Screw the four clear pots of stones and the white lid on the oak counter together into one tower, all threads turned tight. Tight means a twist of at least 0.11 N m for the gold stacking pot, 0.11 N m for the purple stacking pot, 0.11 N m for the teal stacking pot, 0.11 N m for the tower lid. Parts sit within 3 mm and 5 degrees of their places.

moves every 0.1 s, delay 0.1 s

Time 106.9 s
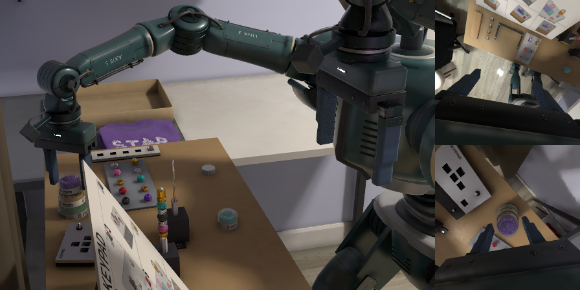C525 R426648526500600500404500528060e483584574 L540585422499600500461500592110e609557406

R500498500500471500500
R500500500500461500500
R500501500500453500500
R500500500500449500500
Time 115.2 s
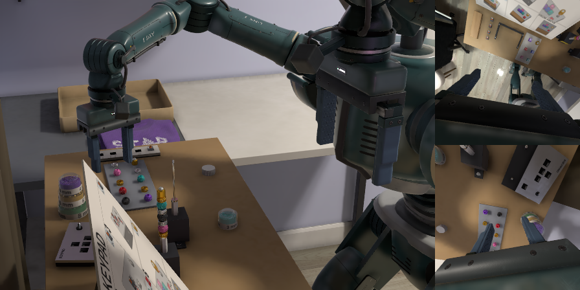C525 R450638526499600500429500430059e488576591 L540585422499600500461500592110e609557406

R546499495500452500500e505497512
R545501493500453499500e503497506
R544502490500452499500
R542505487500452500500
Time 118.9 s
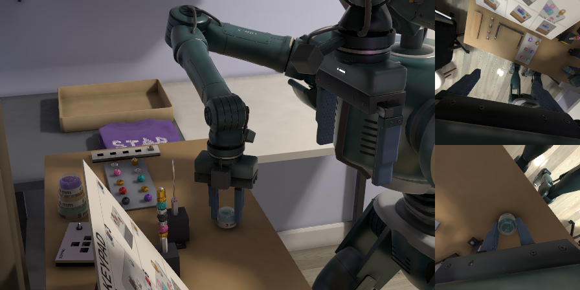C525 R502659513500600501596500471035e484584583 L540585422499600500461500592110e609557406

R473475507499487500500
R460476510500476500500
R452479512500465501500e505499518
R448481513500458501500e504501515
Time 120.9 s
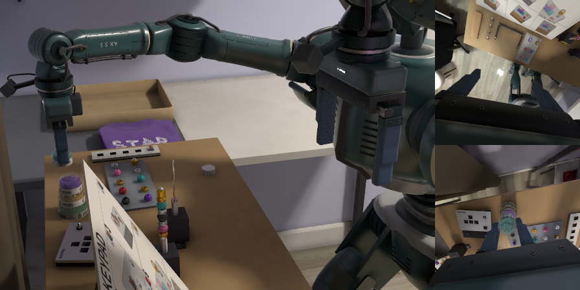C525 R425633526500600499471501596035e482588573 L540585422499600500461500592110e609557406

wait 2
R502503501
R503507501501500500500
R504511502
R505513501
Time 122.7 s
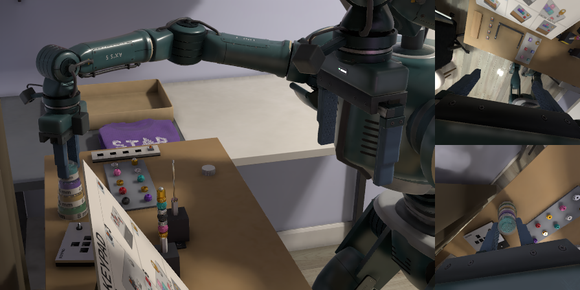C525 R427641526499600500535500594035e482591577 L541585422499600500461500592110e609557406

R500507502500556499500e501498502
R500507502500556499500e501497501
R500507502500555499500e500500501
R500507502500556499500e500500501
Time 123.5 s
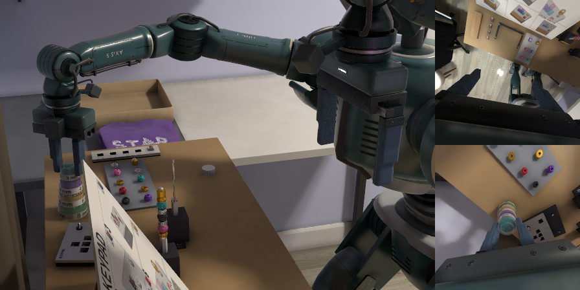C525 R427641526499600500591501458035e482589577 L541585422499600500461500592110e609557406

R501507502500555498500
R502507501500556498500
R502507501501556498500
R502507501501556498500e501497498
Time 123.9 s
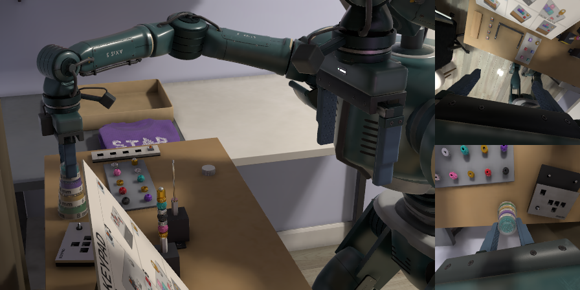C525 R427641526499600500522500402035e482588577 L541585422499600500461500592110e609557406

R501507500500556499500e501495498
R501507499500556499500
R501507499500555499500
R501507499500556499500
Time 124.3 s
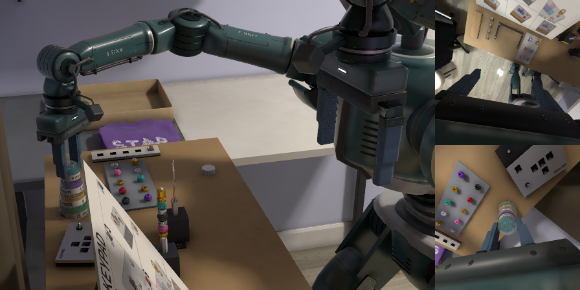C525 R427641527499600500451500413035e483586576 L541585422499600500461500592110e609557406

R501506499500554499500
R501506498500555499500
R501506498499555499500
R500506498499553499500
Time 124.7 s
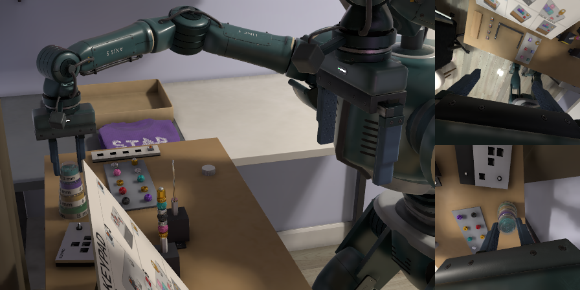C525 R427641527499600501403499476035e483585576 L541585422499600500461500592110e609557406

R500506499500544499500
R499506499500532499500
R499506499500517500500
R499506499500506500500
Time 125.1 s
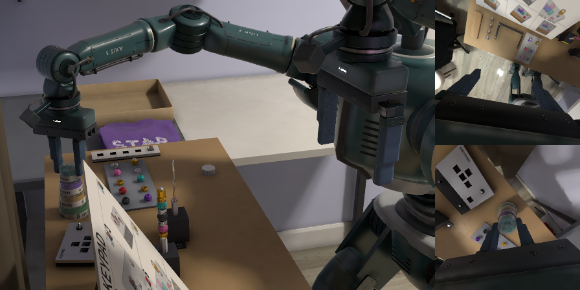C525 R427642526500600500405500532035e483584575 L541585422499600500461500592110e609557406

R499506500
hold
R499505500
R499503500
R499501500500500500517
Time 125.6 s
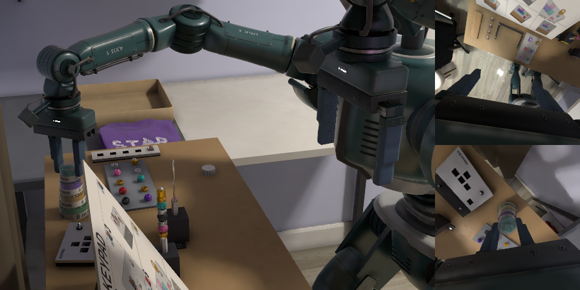C525 R427642526500600500406500534035e483584575 L541585422499600500461500592110e609557406

R499500500
hold
hold
R500499499500499500500
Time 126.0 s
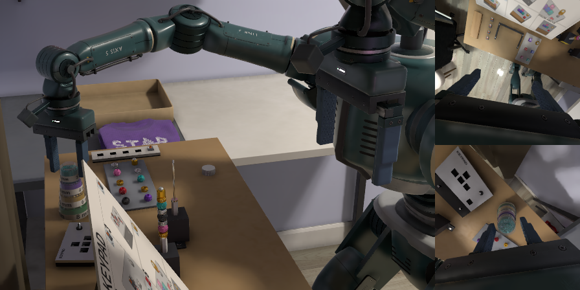C525 R427642526500600500406500534052e483584575 L540585422499600500461500592110e609557406

R500499500500492500500
R500498500500483500500
R500499500500471500500
R501500500500461500500
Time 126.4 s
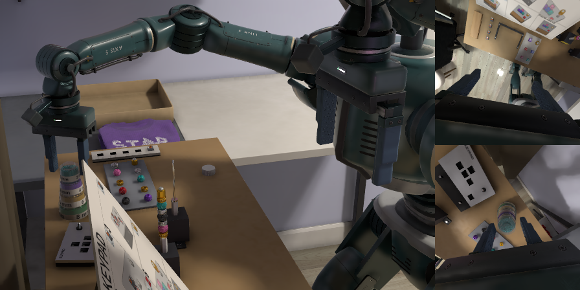C525 R427641526500600500400500510052e483584575 L540585422499600500461500592110e609557406

R501501500501453500500
R500500500501449500500e501501500
R500500500500448500500
R500500500500448500500
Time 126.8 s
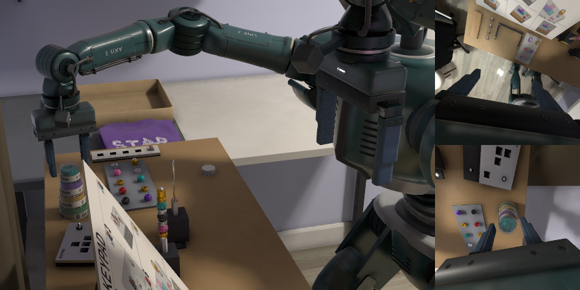C525 R427641526500600500420500440052e483585575 L540585422499600500461500592110e609557406

R500500501500447500500
R500500501500447500500
R500500500500448500500
R500501500500447501500
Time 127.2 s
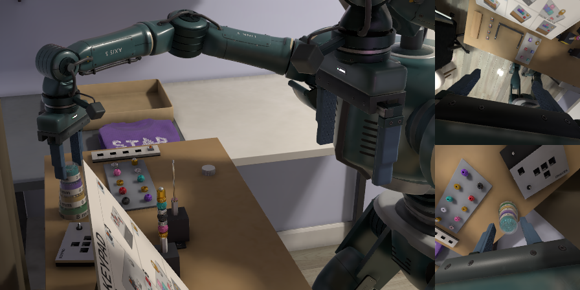C525 R427641526500600501476501403052e482586576 L540585422499600500461500592110e609557406

R500500500500446501500
R500500501500447500500
R500500500500447500500e500500500
R500500500500448500500
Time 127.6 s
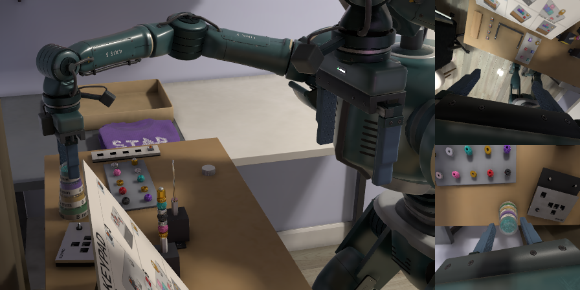C525 R427641526500600500553500415052e482588577 L540585422499600500461500592110e609557406

R500500500500448500500
R500500500500448500500
R499500501500447500500
R499500500500447500500
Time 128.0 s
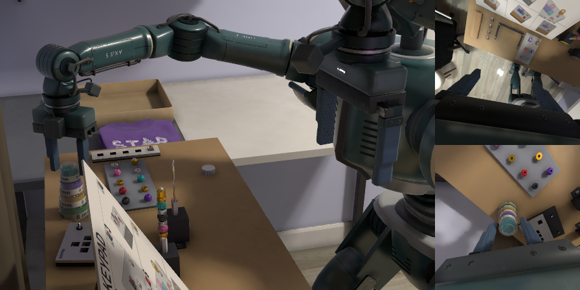C525 R427641526500600500597500478052e482589577 L540585422499600500461500592110e609557406

R500500500500446500500
R500500500500448501500
R500501500500456501500
R500501500500465500500
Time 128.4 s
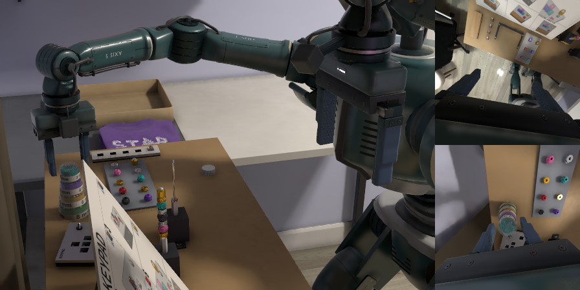C525 R427641526499600500581500558052e482590577 L540585422499600500461500592110e609557406

R500500500500480500500
R499499500500493500500
hold
R500500499500500500474
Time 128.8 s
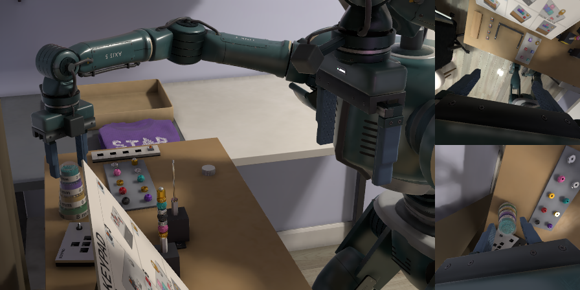C525 R426641527500600500569500572052e482591577 L540585422499600500461500592110e609557406

hold
hold
hold
hold
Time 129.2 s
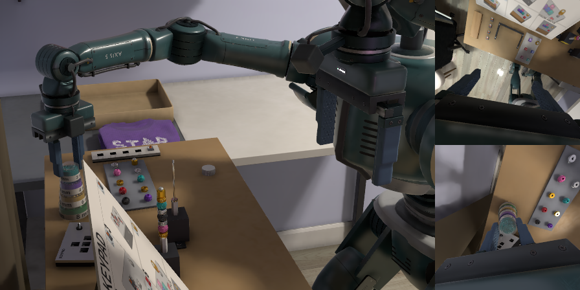C525 R427641526500600500569500572035e482591577 L540585422499600500461500592110e609557406

hold
R500501500500501500500
R500508501500506500500e499499500
R500514501500513500500
R500515501500524500500
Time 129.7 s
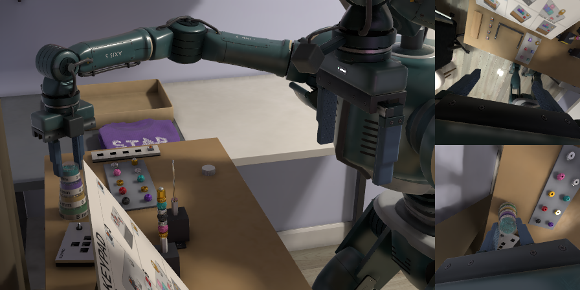C525 R427641526499600500576501565035e482590577 L541585422499600500461500592110e609557406

R500515501500535499500
R501515501500545499500
R501515500500550499500
R500515500500551499500
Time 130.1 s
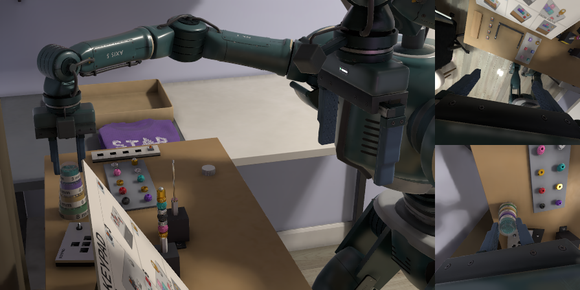C525 R427641527499600500598501519035e482590577 L541585422499600500461500592110e609557406

R500515500500553499500
R500515500500553499500
R499515500500552499500
R499515500500552499500e500500499
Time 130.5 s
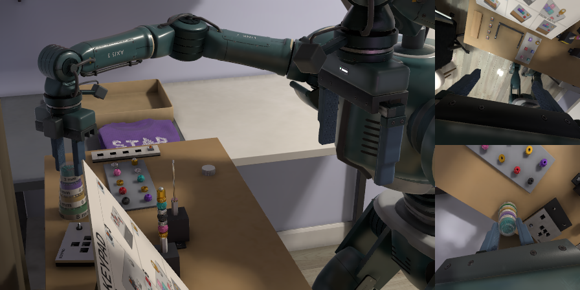C525 R427641526499600500583501444035e482589577 L541585422499600500461500592110e609557406

R499515500500552499500
R499515500500553499500
R499515501499553499500
R498515501499552499500
